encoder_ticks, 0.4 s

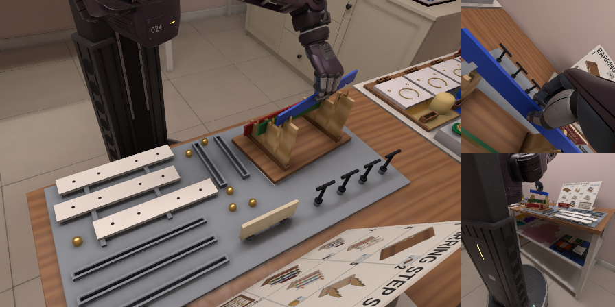R joints 116 4 -120 74 84 -68 87, 606 30 996, 0 -3 -100, 97 -26 1, 2, tips 12 32 105, 18 47 105, 5 46 108, -11 48 102, -23 58 92. Torso joints 601. Base. Camera 779 -597 1399, -38 59 -72, 79 60 8
3368,2089,683,2895,3008,1277,3035,2,12,32,105,18,47,105,5,46,108,-11,48,102,-23,58,92,601,0,0,2048

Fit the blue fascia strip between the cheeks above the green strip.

3366,2033,656,2869,2988,1227,3031,0,13,36,104,18,44,104,5,45,107,-11,48,102,-23,58,92,601,0,0,2048
